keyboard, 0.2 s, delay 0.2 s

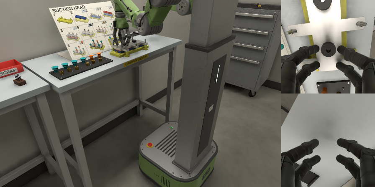R 66 304 1454, 0 100 0, -6 0 -100, 33, tips 19 -24 147, 18 25 147, -18 24 147, -18 -24 147. L -117 338 1161, -1 100 0, 63 1 -78, 33, tips 19 25 146, 18 -25 147, -18 -24 146, -18 24 146. Base. Camera 1258, -1 51 86, 100 2 0

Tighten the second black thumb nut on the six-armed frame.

R> x1 L> f1 w1 e2 x21 thumb 0 -10 0 index 0 9 0 middle 0 10 0 ring 0 -10 0
